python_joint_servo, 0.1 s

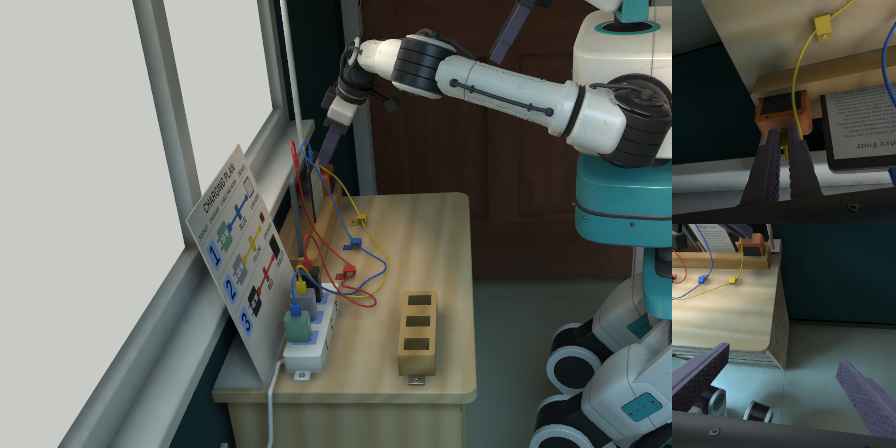R joints 118 81 -65 137 -65 95 -125, 326 -250 278, 46 23 -85, 19 -97 -16, 128. L joints 109 4 -112 68 91 -60 -108, 645 -21 121, 48 -10 -87, -7 99 -15, 10. Torso joints 235. Camera 34 1361 709, 36 -82 -44, -93 -35 -10
right.servo_j([2.053, 1.409, -1.126, 2.385, -1.128, 1.659, -2.180])
right.gripper.move(0.128)
left.servo_j([1.896, 0.077, -1.948, 1.186, 1.589, -1.050, -1.880])
left.gripper.move(0.010)
torso.move(0.235)

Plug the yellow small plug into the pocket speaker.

right.servo_j([2.053, 1.407, -1.127, 2.383, -1.129, 1.660, -2.180])
left.servo_j([1.924, 0.005, -2.011, 1.213, 1.497, -1.081, -1.783])
left.gripper.move(0.000)
